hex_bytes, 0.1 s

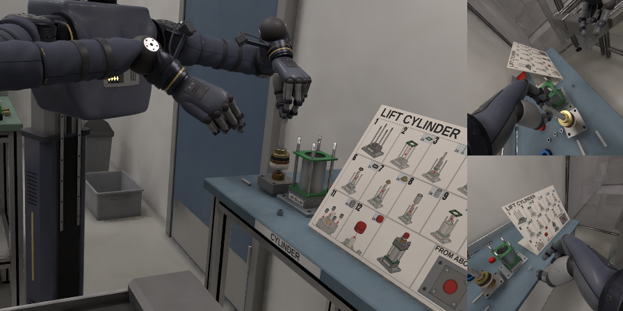R 17 222 1054, 48 71 52, 73 0 -68, 12, tips 15 28 125, 15 66 126, 6 43 74, -10 40 66, -21 39 59. L 146 225 1272, 4 100 -8, -45 9 89, 7, tips 15 -34 124, 24 -56 125, 6 -57 125, -10 -43 56, -22 -42 51. Base. Camera 427, 2 26 97, 100 -9 0

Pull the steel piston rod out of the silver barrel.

800800800800800800E0C8008008008008008008008008008008008008008008007FE7FF810800800800FFF800800800800800800800800800800800800800800800800800800
